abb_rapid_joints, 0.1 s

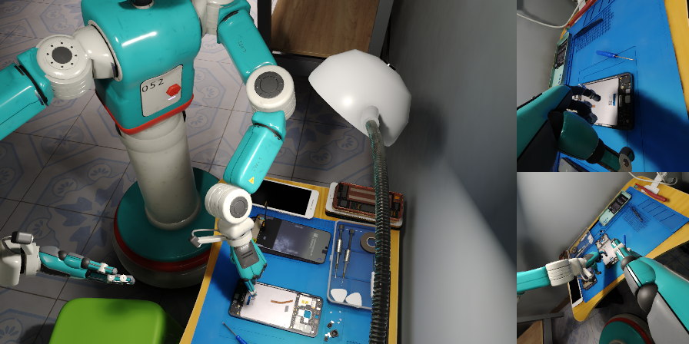R joints 76 84 -64 86 -29 71 -146, 366 -236 240, -25 96 -8, 76 15 -63, 19, tips 37 69 49, 18 95 64, 2 101 68, -12 96 64, -26 80 58. L joints 93 -3 -110 62 54 -55 76, 447 -66 34, -12 2 -99, -98 14 12, 41, tips 10 4 77, 10 -66 78, 4 -29 49, -7 -27 44, -14 -26 40. Torso joints 53. Camera 756 -271 782, -50 39 -77, 62 79 0
T_ROB_R: MoveAbsJ [75.9,84.2,-63.8,86.5,-28.8,71.1,-146.2], vmax, fine, tool0;
T_ROB_R: g_MoveTo 19.1;
T_ROB_R: Set_thumb [36.8,68.8,48.7];
T_ROB_R: Set_index [17.7,94.6,64.1];
T_ROB_R: Set_middle [2.4,101.1,67.6];
T_ROB_R: Set_ring [-11.9,95.9,64.0];
T_ROB_R: Set_little [-25.9,80.0,57.8];
T_ROB_L: MoveAbsJ [93.0,-2.8,-109.6,62.4,53.8,-55.4,75.9], vmax, fine, tool0;
T_ROB_L: g_MoveTo 41.4;
T_ROB_L: Set_thumb [9.6,3.9,77.3];
T_ROB_L: Set_index [10.0,-65.8,77.9];
T_ROB_L: Set_middle [4.0,-28.9,48.7];
T_ROB_L: Set_ring [-6.7,-26.5,43.7];
T_ROB_L: Set_little [-14.2,-25.8,39.6];
Set_torso [52.8];

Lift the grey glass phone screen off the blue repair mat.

T_ROB_R: g_MoveTo 19.6;
T_ROB_R: Set_thumb [36.8,69.1,48.8];
T_ROB_R: Set_index [17.8,94.2,63.9];
T_ROB_R: Set_middle [2.5,101.2,67.5];
T_ROB_R: Set_ring [-11.5,95.8,63.9];
T_ROB_R: Set_little [-26.2,81.0,56.0];
T_ROB_L: MoveAbsJ [92.7,-2.9,-109.7,62.0,53.6,-55.1,75.9], vmax, fine, tool0;
T_ROB_L: g_MoveTo 41.3;
T_ROB_L: Set_thumb [9.9,3.7,76.9];
T_ROB_L: Set_index [10.2,-65.5,78.0];
T_ROB_L: Set_middle [4.3,-29.0,47.9];
T_ROB_L: Set_ring [-6.9,-27.1,43.3];
T_ROB_L: Set_little [-14.0,-25.8,39.7];
